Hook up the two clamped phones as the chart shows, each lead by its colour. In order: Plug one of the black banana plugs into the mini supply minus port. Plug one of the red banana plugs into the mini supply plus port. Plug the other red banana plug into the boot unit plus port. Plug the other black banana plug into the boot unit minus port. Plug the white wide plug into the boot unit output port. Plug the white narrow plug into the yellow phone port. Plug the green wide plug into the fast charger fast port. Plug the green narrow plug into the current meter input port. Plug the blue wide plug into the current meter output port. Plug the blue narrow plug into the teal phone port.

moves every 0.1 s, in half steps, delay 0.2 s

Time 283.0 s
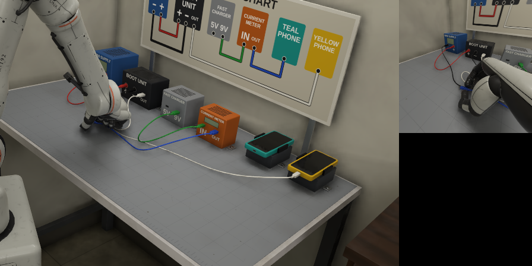C526 R440666592458583537547485587003t524549654i525586657m509562606r486557594l469555585e424539483

R491498483
R493498484
R493500484
R497500492
R503498497
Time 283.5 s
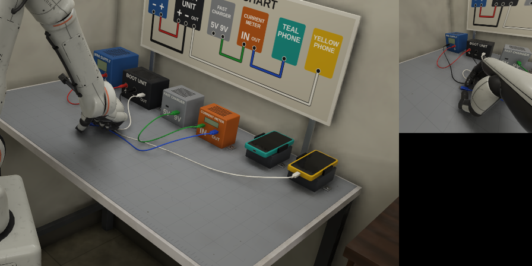C526 R437666588458583537547485587004t524548655i525586657m509562606r486557594l469555585e422538480

R507498499
R511498494
R511498494
R508498494
hold
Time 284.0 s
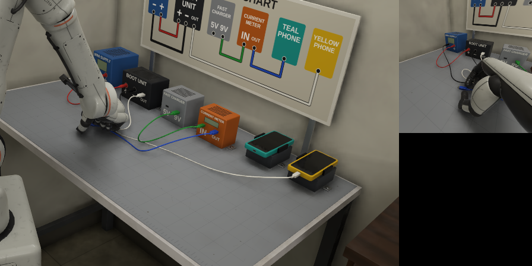C526 R439666587458583537547485587005t524548655i525585657m509562606r486557594l469555585e422538480

Rt500501500
hold
hold
R501498499
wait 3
R503498497492498500500
R506498500484494499500
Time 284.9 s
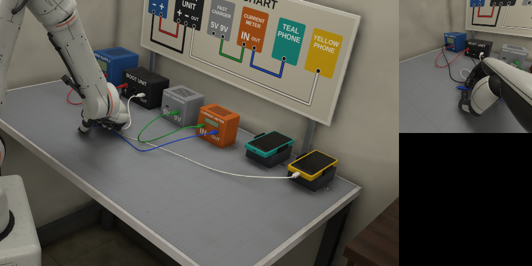C526 R440666587458583537547485587004t524548655i525585657m509562606r486557594l469555585e423538480

R507498501483492500500
R508498500483494500500
R508500500487496499500
R506502500493496499500
R501504499
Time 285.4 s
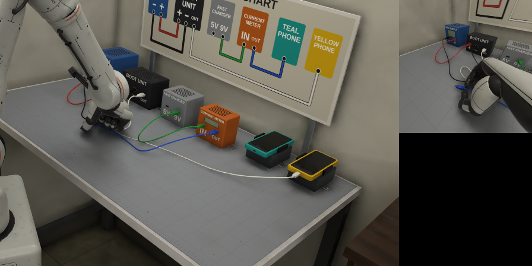C526 R442666587456587522542498591004t524548655i525585657m509562606r486557594l469555585e423538481

R500502497497500500500
R500502497
R500502497500500500500
hold
hold
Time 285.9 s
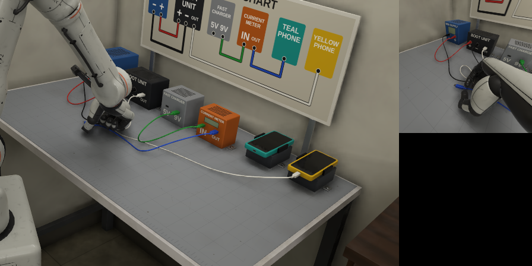C526 R442667586456587520541500591003t525549655i525585657m509562606r486557594l469555585e423538481

hold
Rt499499500
Rt500501500i500498500
R499502499504500499500t500502499i500498499
R499502499506500497500t500509496i501492496m500500497r500501497l501501497
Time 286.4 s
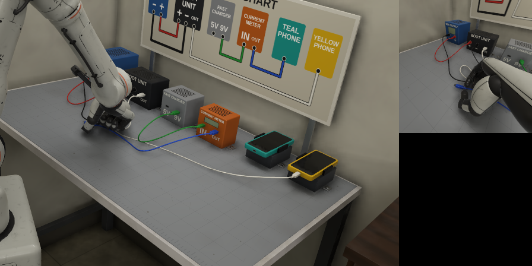C526 R442667587456587520541500591003t525548655i526585657m509562606r486557594l469555585e423538481

R500500497504500499500t501515494i502486493m500499495r500500496l501501496
R500500500t502515493i503486493m500500495r500500496l501501496
Rt502511496i502490496m500500495r500500496l501501496
R497498500t501507498i501493498m500500496r500500496
R496498499t500503499i500496499m500500496r500501496l501501497
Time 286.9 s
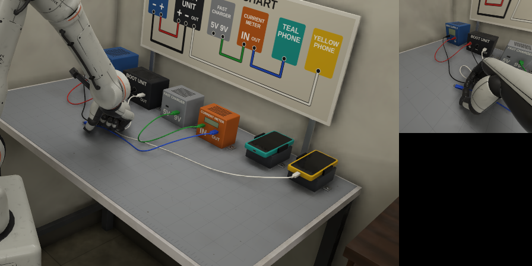C526 R442667587457587522541497591000t525556652i527578653m509562600r486557589l470556580e424538481

R493500499t500501500i500499500m500500496r500501496l500501497
Rm500500496r499501496l500501497
Ri500499500m500500496r499501496l500501497
R499500499t500500501i500500501m500502498r499502498
Rm500501501r500502500l500500501
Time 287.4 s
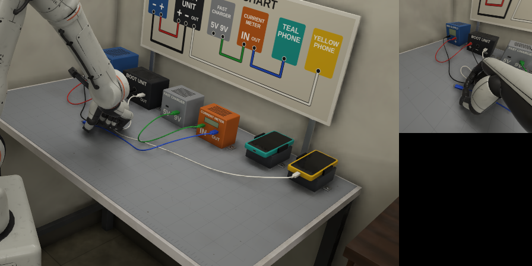C526 R441667587457587522541497591000t525556653i527577655m509562592r486558582l469558575e423538481

Rt500499501m500500503r500501503l501499503
Rm500499504r500500504l501498503
Rm500499505r500499504l501498504
Rt500502500i500497499
Rt501505498i501495497m500501499r500500499l500501499
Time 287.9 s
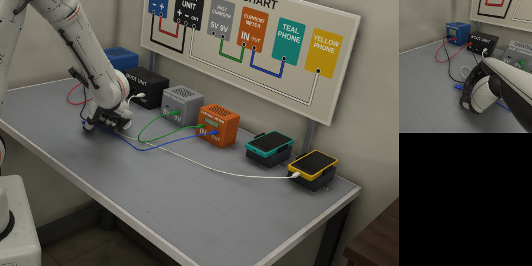C526 R441667587457587522541497591000t525556653i527578656m509562596r486559586l470557578e423538481

R499502499t501506498i501494497m500500496r500501496l501501497
Rm500500496l501501497
R499498499m500500496r500501496l500501497
R499494499m500501496l500501497
R499480499r499501497
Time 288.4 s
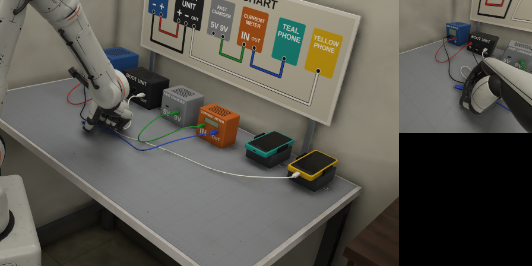C526 R441667587457587522541497591000t525557653i527577656m509562593r486559583l470558575e423538481

R500462497t500503499i500497499m500501498r499502498l500501498
R501454499t500502499r499501499l500501499
R501456499t501503499
R500472500t501504498i501496498
Rt501505498i501495498
